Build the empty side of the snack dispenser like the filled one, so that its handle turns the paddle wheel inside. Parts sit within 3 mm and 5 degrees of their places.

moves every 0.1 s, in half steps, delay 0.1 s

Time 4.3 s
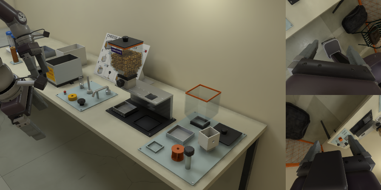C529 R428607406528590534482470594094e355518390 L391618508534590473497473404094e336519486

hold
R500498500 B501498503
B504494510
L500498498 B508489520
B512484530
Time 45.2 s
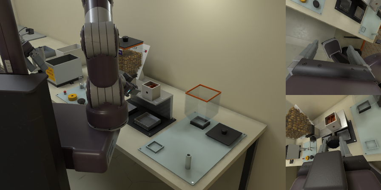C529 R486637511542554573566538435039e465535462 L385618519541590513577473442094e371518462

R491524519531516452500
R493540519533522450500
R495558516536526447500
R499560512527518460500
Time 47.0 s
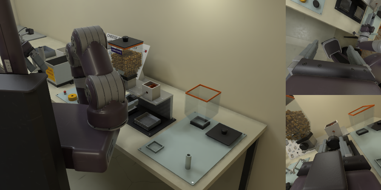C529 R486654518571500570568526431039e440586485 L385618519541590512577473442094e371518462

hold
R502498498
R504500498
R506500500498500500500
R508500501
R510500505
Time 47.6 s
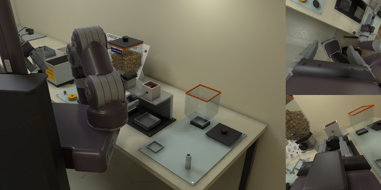C529 R487654518571500570568525431039e441586485 L385618519541590512577473442094e371518462

R513500507500502500500
R515500511
R515498513500500500500
R515498511
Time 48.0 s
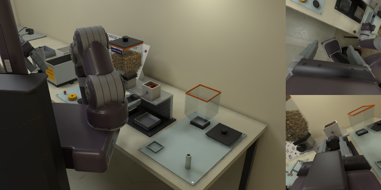C529 R489654521572501570567525430039e443586487 L385618519541590512577473442094e371518462

R511498507
R506500502
hold
hold
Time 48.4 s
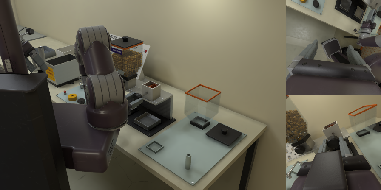C529 R491654523572500570568525431039e446586489 L385618519541590512577473442094e371518462

R506498502
R513498509
R521498517
R526500522
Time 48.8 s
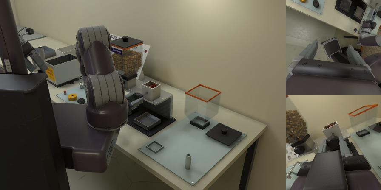C529 R493654524572500570568525431039e448586489 L385618519541590512577473442094e371518462

R528498524
R525498520
R517498513
R511498507
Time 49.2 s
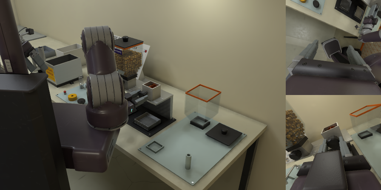C529 R498654529571500570568525431039e455586492 L385618519541590512577473442094e371518462

hold
hold
hold
R502498498494500494500
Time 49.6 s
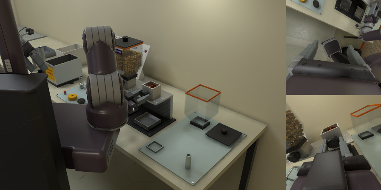C529 R499654530571501570568525431039e456586493 L385618519541590512577473442094e371518462

R502498498485500487500
R500498498476500476500
R500500498468500466500
R500500498463500462500
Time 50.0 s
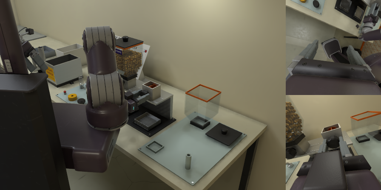C529 R499654530571501570570506429039e456586493 L385618519541590512577473442094e371518462

R502498496463500462500
R502498496461500463500
R502498498461500463500
R502500498463500462500
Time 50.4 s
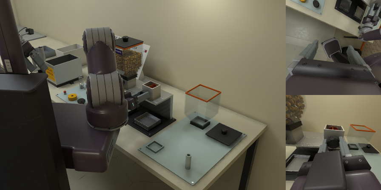C529 R499654530571500570567468433039e456586494 L385618519541590512577473442094e371518462

R500498498465500464500
R500498498474500474500
R500498498483500485500
hold
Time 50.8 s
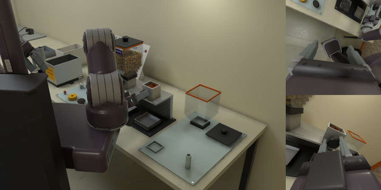C529 R499654530571500570556440443039e456586495 L385618518541590512577473442094e371518462

R500500498502500504500
R502500498517500515500
R502500498526500526500
R502498498532502534500
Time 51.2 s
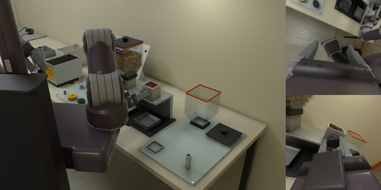C529 R499654530571500570559447440039e456587495 L385618519541590512577473442094e371518462

R500498498532502534500
R500500498528500528500
R502500498519500521500
R502498496511500511500
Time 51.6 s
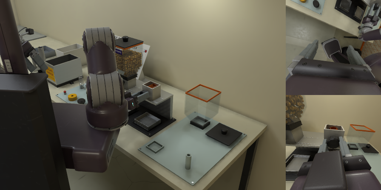C529 R499654530571500570568475431039e456586494 L385618519541590512577473442094e371518462

hold
hold
R502500498500500500511
hold
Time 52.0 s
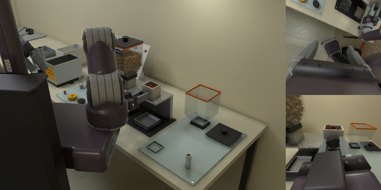C529 R499654530571500570569479430041e456586494 L385618519541590512577473442094e371518462

R500498498
hold
hold
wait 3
R491498489
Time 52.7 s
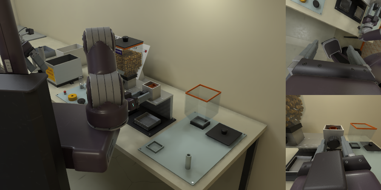C529 R499654530571501570569479430050e456586494 L385618519541590512577473442094e371518462

R482496475
R481490451494498506500
R493482434489496515500
R531472432480488527500
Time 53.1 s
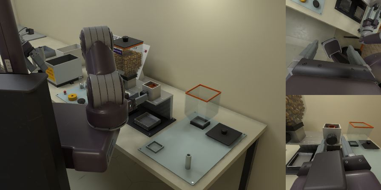C529 R496653523570505571570479432050e452584492 L385618519541590512577473442094e371518462

R572464439472482536500
R599466447469484540500
R601468459469490538500
R568476473480494523500e613408418
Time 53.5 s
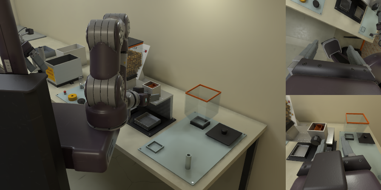C529 R511647512557536574581486444050e475563485 L385618519542590512576473442094e371518462

R527486486e531458434 Le502500496
Re490488447
Re479494451 Le500496500
Re474496444 Le502498502
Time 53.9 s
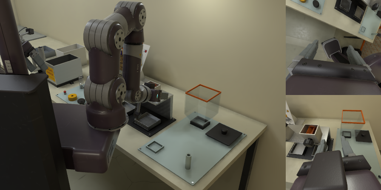C529 R517644509553544572583488446050e488551472 L385618518541590512577473442094e371518462

Re474498444 Le500498500
Re478500449 Le500500500
R506498498496500502478e483498453
R545488491485506515500e515462463 Le502504496
